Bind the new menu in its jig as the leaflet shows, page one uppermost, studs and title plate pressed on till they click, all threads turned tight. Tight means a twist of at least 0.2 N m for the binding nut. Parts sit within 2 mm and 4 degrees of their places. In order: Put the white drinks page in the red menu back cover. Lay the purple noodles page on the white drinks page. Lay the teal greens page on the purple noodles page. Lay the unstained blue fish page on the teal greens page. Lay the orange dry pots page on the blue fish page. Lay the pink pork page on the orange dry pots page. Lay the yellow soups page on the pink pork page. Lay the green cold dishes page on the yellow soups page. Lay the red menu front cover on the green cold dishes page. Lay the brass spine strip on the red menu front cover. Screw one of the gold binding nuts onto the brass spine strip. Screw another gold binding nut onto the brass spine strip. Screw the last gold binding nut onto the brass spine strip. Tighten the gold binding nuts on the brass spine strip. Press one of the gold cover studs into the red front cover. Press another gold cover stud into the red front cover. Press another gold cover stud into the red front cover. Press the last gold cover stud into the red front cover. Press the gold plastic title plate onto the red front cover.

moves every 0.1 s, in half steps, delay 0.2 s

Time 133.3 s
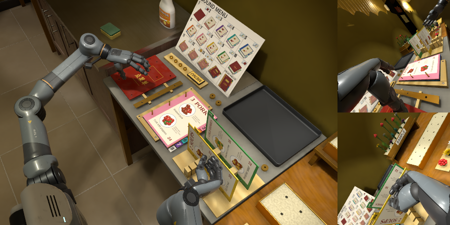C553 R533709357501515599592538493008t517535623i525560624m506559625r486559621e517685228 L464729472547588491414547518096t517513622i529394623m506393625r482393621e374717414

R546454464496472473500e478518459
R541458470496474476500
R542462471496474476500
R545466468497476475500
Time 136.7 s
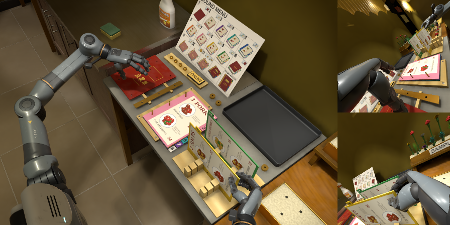C553 R553720347462535586591496542004t517536623i525558624m506556625r487557621e520714213 L464729472546588491414547518096t517513622i529394623m506393625r482393621e374717414

R500496500i500496500
R499482499t501509497i500497499m500497498r500498499
R499462499t503525490i499491495m500492496r500496498
R500436500t506537481i499483491m500488494r500495498
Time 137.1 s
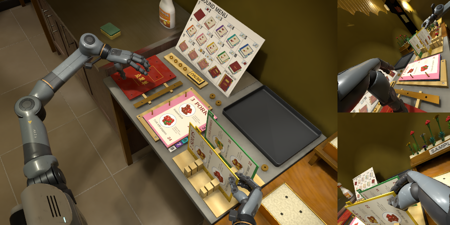C553 R553720347462535586591496542002t517536624i524554625m506554625r487555621e520714213 L465729472546588491414547518096t517513622i529394623m506393625r482393621e374717414

R500414500t506538479i498481490m500487494r500494498
R499400499e497462511
R497398500503502503500e497460514
R485428513504506513500i498480489m500488493
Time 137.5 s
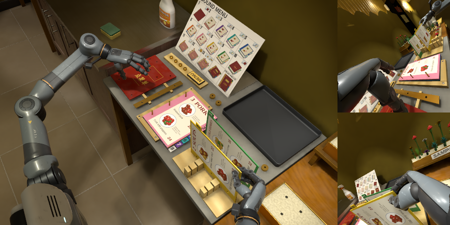C553 R553708347462536585591495542000t516540623i524553624m506553625r487554621e519709214 L465730472546588491414547518096t517513622i529394623m506393625r482393621e374717414

R471470530506512525500t507536479
R461506543509518534500
R455524548512520537500
R452532549512520537500
